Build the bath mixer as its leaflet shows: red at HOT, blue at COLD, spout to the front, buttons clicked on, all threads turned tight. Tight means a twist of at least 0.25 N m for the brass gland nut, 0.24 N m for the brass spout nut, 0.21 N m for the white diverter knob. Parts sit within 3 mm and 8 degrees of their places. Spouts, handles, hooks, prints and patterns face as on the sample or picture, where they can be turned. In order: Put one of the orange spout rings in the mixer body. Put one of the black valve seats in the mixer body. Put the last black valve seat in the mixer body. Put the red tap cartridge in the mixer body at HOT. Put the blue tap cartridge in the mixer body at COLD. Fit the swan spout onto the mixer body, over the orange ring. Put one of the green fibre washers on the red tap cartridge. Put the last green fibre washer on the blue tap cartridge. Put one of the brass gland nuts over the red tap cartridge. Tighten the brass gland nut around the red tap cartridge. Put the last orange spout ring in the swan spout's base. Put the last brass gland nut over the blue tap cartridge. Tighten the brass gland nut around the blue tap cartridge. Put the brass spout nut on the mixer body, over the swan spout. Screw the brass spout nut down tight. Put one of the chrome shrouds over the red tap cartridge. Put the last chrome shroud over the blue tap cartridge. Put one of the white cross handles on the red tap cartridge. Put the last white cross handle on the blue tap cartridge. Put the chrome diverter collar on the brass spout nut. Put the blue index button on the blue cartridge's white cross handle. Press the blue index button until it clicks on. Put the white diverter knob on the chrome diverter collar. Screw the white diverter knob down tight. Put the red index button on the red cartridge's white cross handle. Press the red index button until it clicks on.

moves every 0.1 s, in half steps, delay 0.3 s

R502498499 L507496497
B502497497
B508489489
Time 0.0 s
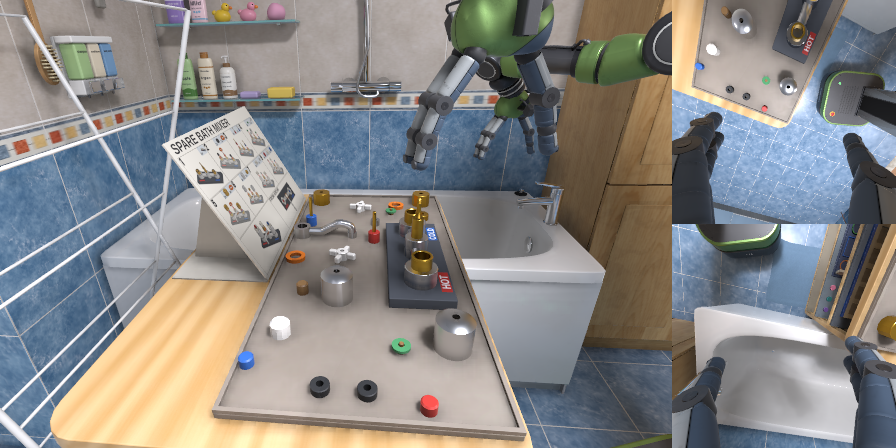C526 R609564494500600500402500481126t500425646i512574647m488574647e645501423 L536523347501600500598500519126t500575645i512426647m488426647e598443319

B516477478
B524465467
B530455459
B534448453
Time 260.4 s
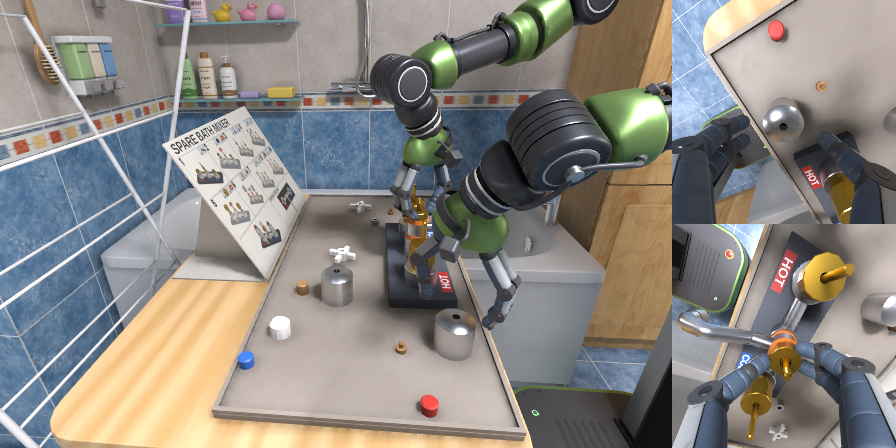C526 R536569412494600499403494476026t500478644i512520646m488521646e599481434 L537577354500600500422500563074t500546645i512455646m488455647e635501343

R503496503497610499500
R503496503498602501500
R503498503498600501500
R503498503498598501500
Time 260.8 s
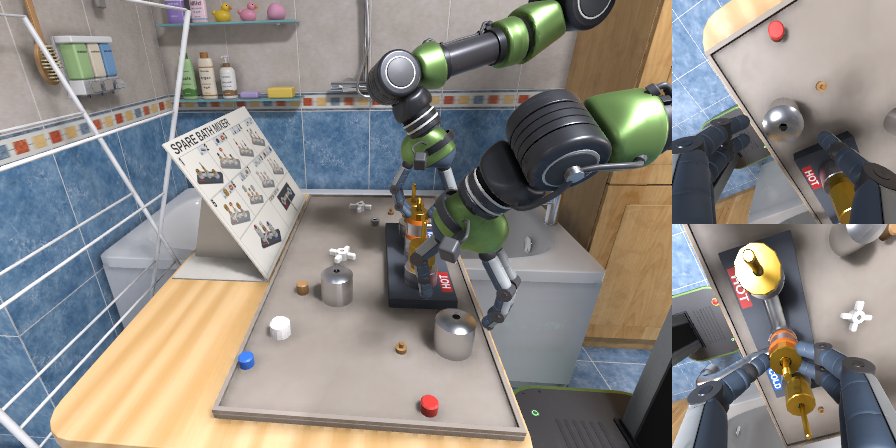C526 R536569412496600503409495542026t500478644i512520646m488521646e602484439 L537577354500600500422500563074t500546645i512455646m488455647e635501343

R503498503498600501500
R503498503498596501500
R503496503498580501500
R503496503498562501500
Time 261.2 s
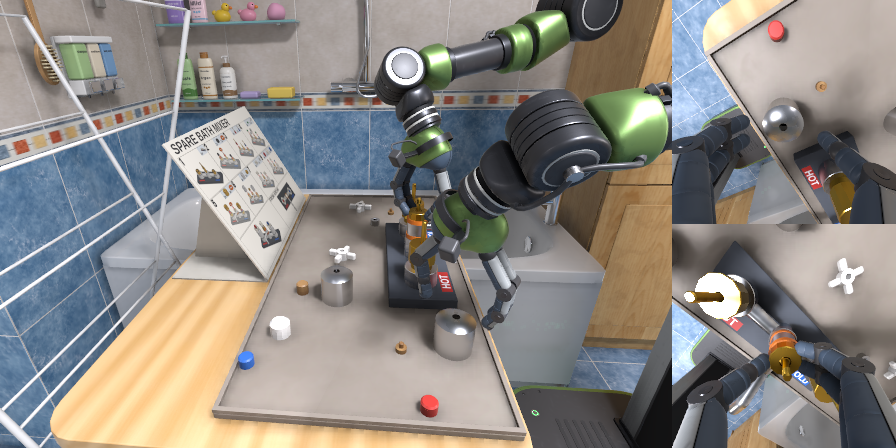C526 R535569412498600505441494580026t500478644i512520646m488521646e608489442 L537577354500600500422500563074t500546645i512455646m488455647e636501343

R503498503500484500500
hold
hold
hold
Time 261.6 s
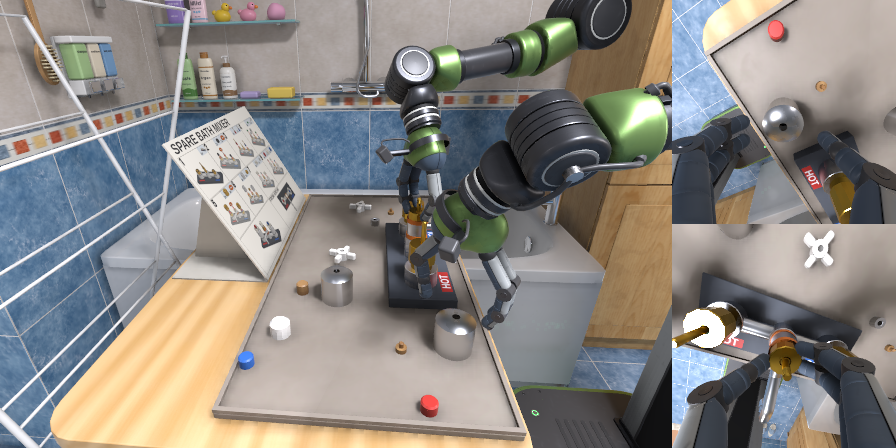C526 R535569412499600506469494595026t500478644i512520646m488521646e613491443 L537577355500600500422500563074t500546645i512455646m488455647e635501343

hold
R503498501497514503500
R503498501498532505500
R501498502498548505500
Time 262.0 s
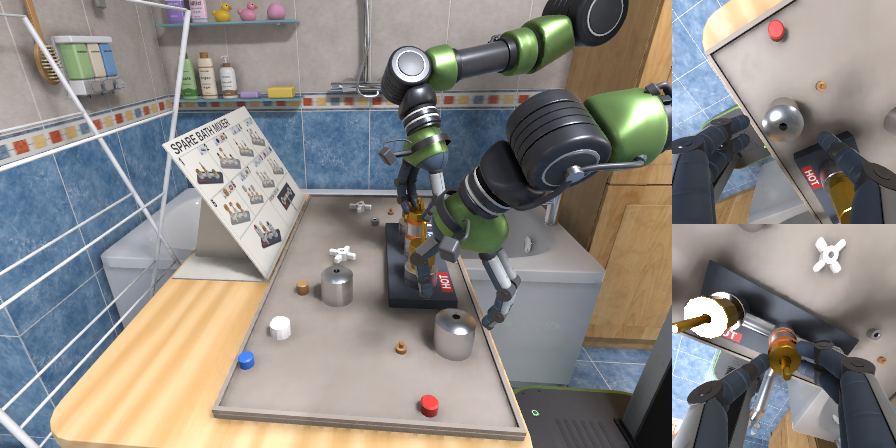C526 R535569412499600506455494589026t500478644i512521646m488520646e610490443 L537577355500600500422500563074t500546645i512455646m488455647e635501343

R501498502497554503500
R501498502497558503500
R501498502499556503500
R501498502499544503500
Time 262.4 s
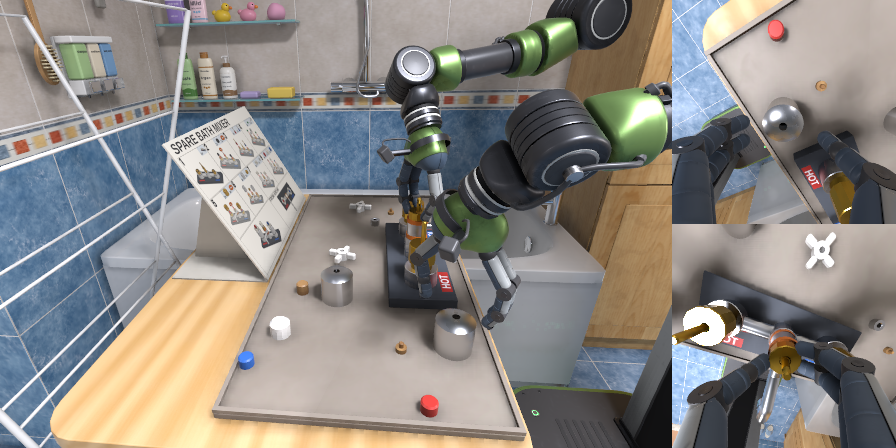C526 R535569412499600505472494596026t500478644i512520646m488521646e614492444 L537577355500600500422500563074t500546645i512455646m488455647e635501343

hold
hold
hold
hold
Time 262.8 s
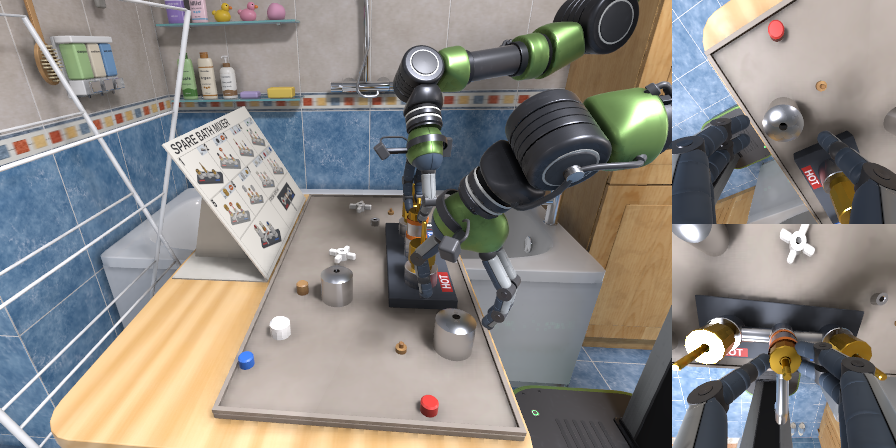C526 R535568412500600505495495600026t500478644i512520646m488521646e617493444 L537577355500600500422500563074t500546645i512455646m488455647e635501343

Rt500523491
R503498501500500500500
hold
hold
hold
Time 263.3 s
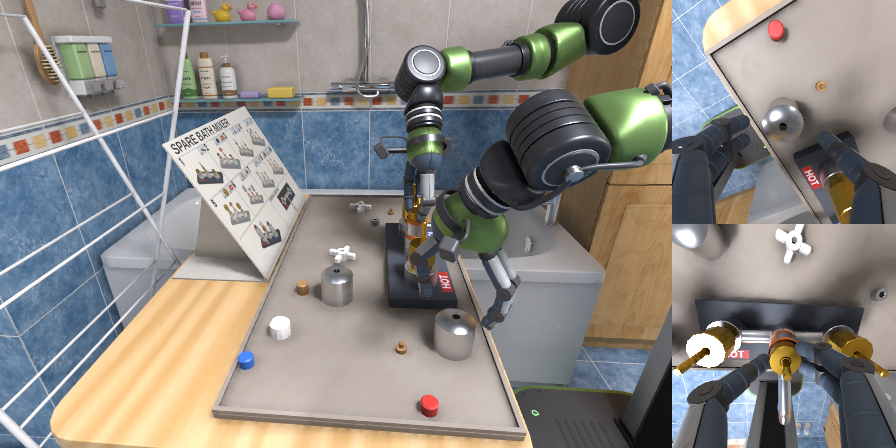C526 R535568412500600505496495600026t500478644i512520646m488521646e617493445 L537577355500600500422500563074t500546645i512455646m488455647e635501343

R503498501499506503500t500520492i500484494m500482493 L503514501t500497500i500503500m500502500
R503498503499508503500t500508498i500493498m500492498 L500532500t500495500i500506500m500505500
Rt500499500i500501500m500501500 L500546500t500495500
R503494501t500498500i500502500m500502500 L500552500t500495500i500505500m500505500
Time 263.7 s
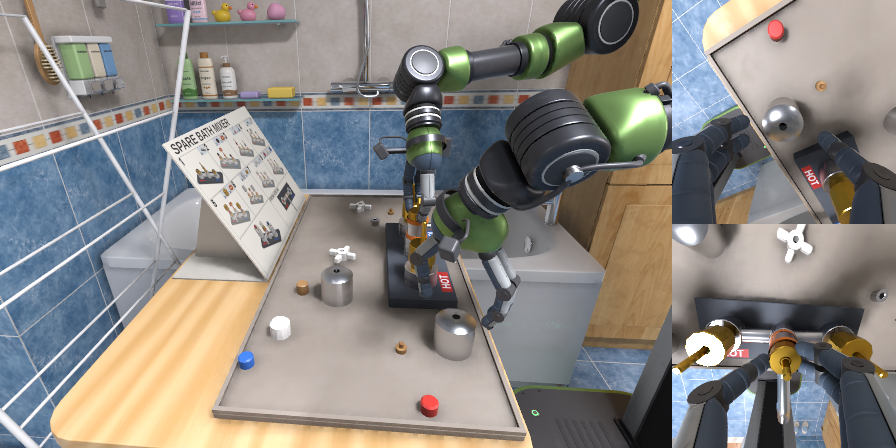C526 R535568412500600505495495600026t500478644i512520646m488521646e617493444 L537578355500600500422500563073t500545645i512455646m488455647e635501343

R503474501t500498500i500503500m500503500 L503544501t500495500i500505500m500505500
R500446504499504503500t500497500i500503500m500504500 L504534500t500495500i500505500m500505500
R492416524499512503500t500489500i500512500m500511500 L503520501t500495500i500505500m500505500
R484404553498526501500t500488500i500514500m500513500 Lt500495500i500505500m500505500
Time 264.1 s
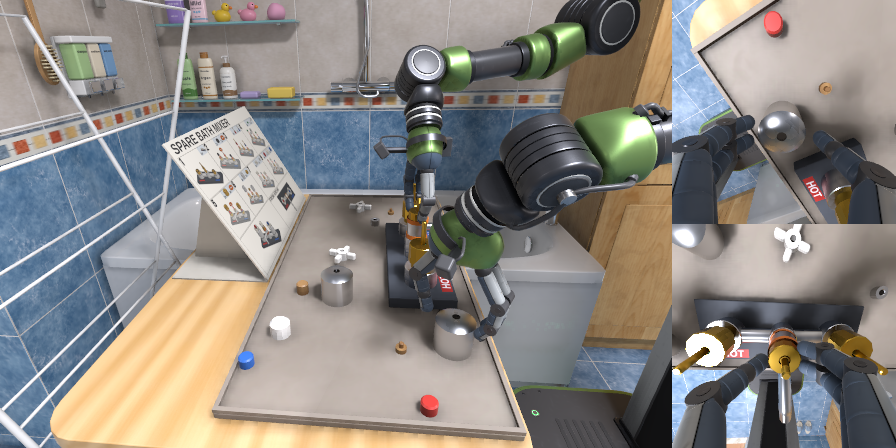C526 R535568412500600505498495600032t500474645i512523646m488524646e618494445 L537585355500600500422500563061t500539645i512462646m488461647e633500343

R471422592498542501500 Lt500495500i500505500m500505500
R460452625498552501500t500495501 Lt500495500i500505500m500505500
R453492646498558501500 Lt500499500i500500501m500501500
R451520656496560501500 Lt500496499i500503500m500503499
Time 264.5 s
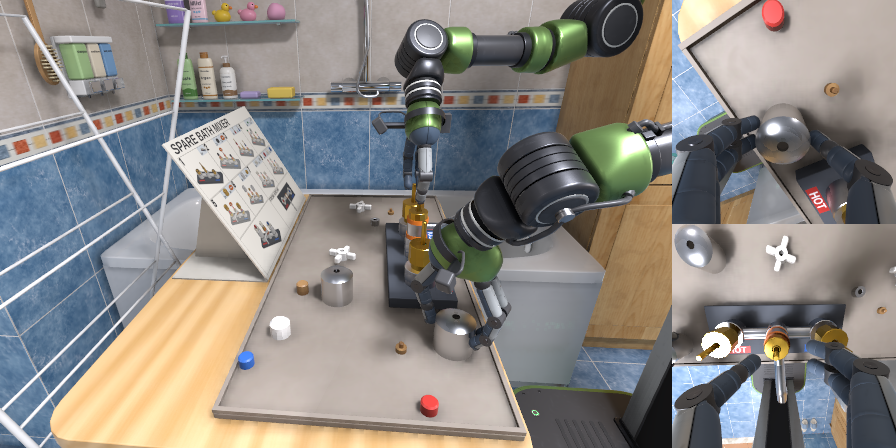C526 R533555417500600504508496600055t500463645i512536646m488535646e620495447 L537587355500600500422500563050t500534645i512467646m488467647e632500343

R451544658496560501500 Lt500491498i500506499m500506499
R451556656496558501500 Lt500488497i500509498m500509498
R451566652499556503500
R454574648499556503500 L502498499i500509498m500509498
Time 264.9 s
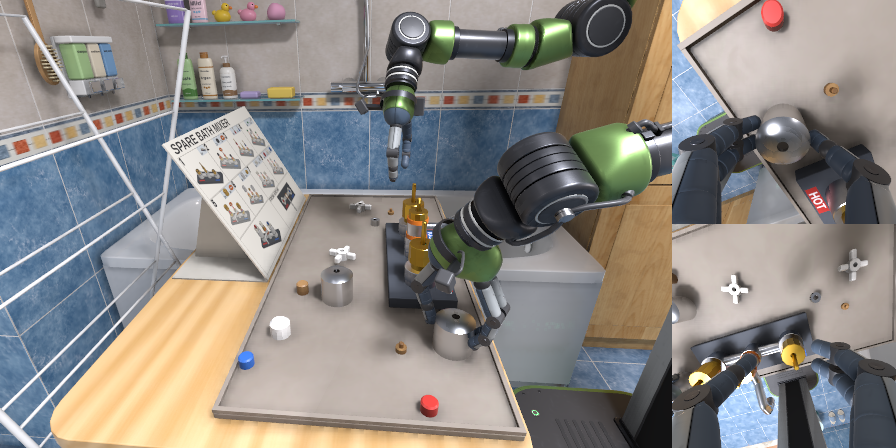C526 R526556440501600502538498593060t500461646i512538646m488537646e618494453 L537588355500600500422500563048t500533645i512467647m488467647e632500343

R455582644499556503500
R457588639499554503500
R462590619499550503500
R470586595501542502500
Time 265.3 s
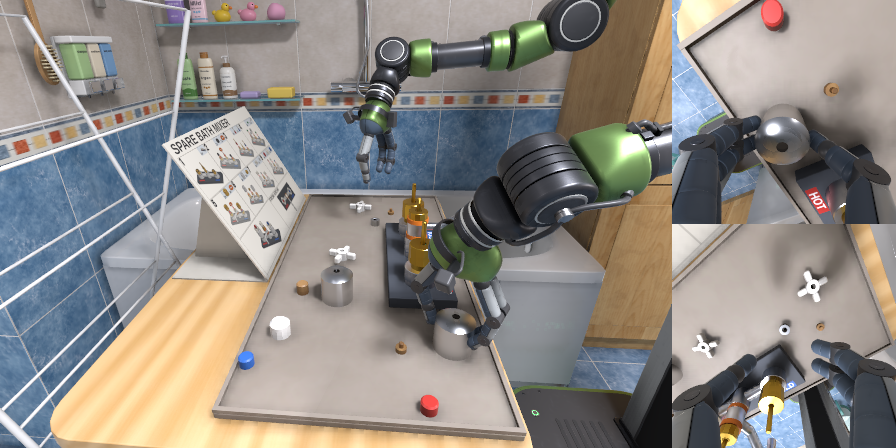C526 R518567463501600500563500578060t500461646i512538646m488537646e612491460 L537588355500600500422500563047t500532645i512468646m488468646e632500343

R482572560501530502500
R493556533
R501534515503508501500
hold
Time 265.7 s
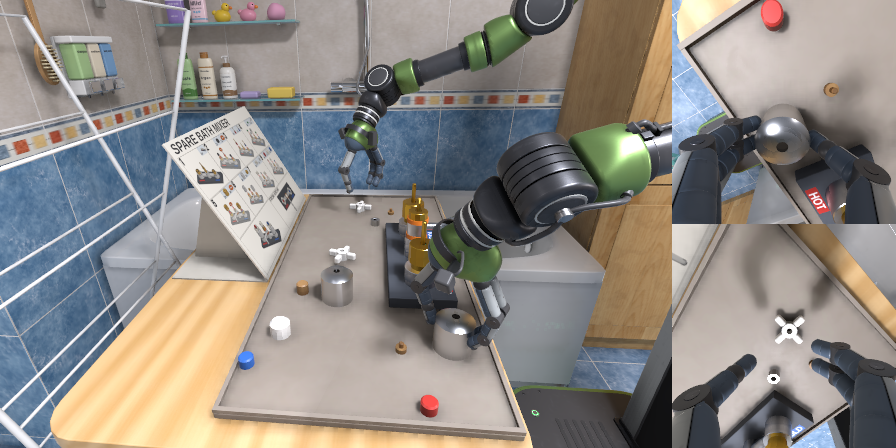C526 R512580479500600498580501561060t500461646i512538646m488537646e599482469 L537588355500600500422500563047t500532645i512468646m488468646e632500343

hold
hold
hold
hold
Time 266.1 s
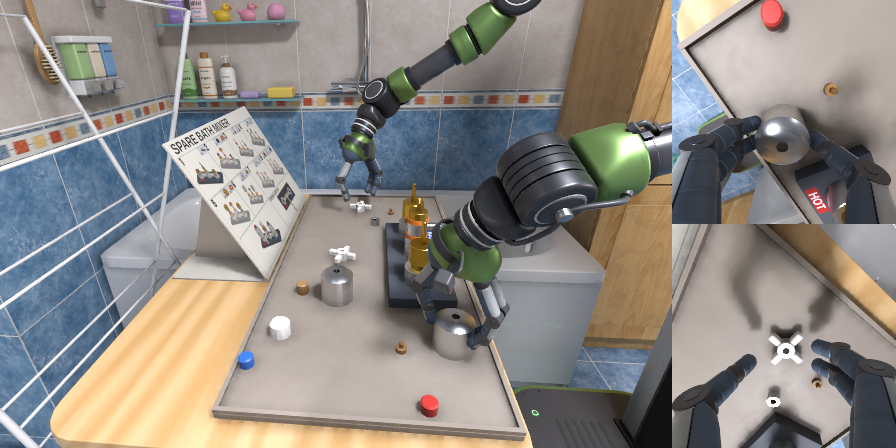C526 R512585481500600499582501558060t500461646i512538646m488537646e591475472 L537588355500600500422500563047t500532645i512468646m488468646e632500343

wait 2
L503476501
L502450506
L501416519500502500500
L501392536500506500500
L501378558500508500500
